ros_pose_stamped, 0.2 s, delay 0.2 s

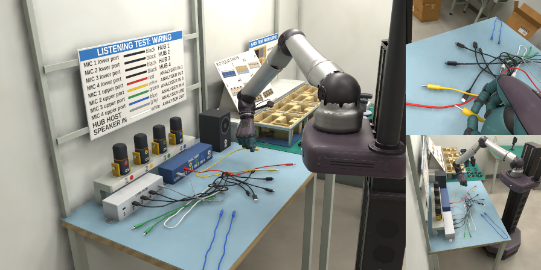R 364 -337 62, -17 0 -98, 3 100 0, 0, tips 18 37 105, 19 54 108, 6 45 63, -10 43 55, -22 42 51. Base. Camera 123 1210 729, 26 -90 -35, -96 -27 -4
pose: {position: {x: 0.3637, y: -0.3375, z: 0.0619}, orientation: {x: -0.014, y: -0.996, z: 0.000, w: 0.088}}
gripper: {position: 0.0000}
thumb: {thumb_x: 0.0183, thumb_y: 0.0371, thumb_z: 0.1051}
index: {index_x: 0.0188, index_y: 0.0544, index_z: 0.1078}
middle: {middle_x: 0.0064, middle_y: 0.0448, middle_z: 0.0627}
ring: {ring_x: -0.0104, ring_y: 0.0434, ring_z: 0.0555}
little: {little_x: -0.0220, little_y: 0.0419, little_z: 0.0506}
base: {forward: 0.0000, left: 0.0000, turn_left: 0.000}

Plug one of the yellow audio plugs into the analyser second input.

pose: {position: {x: 0.3834, y: -0.2932, z: 0.0994}, orientation: {x: -0.268, y: -0.959, z: -0.019, w: 0.089}}
thumb: {thumb_x: 0.0198, thumb_y: 0.0517, thumb_z: 0.0963}
index: {index_x: 0.0228, index_y: 0.0384, index_z: 0.0957}
middle: {middle_x: 0.0064, middle_y: 0.0449, middle_z: 0.0627}
ring: {ring_x: -0.0106, ring_y: 0.0437, ring_z: 0.0553}
little: {little_x: -0.0212, little_y: 0.0410, little_z: 0.0512}
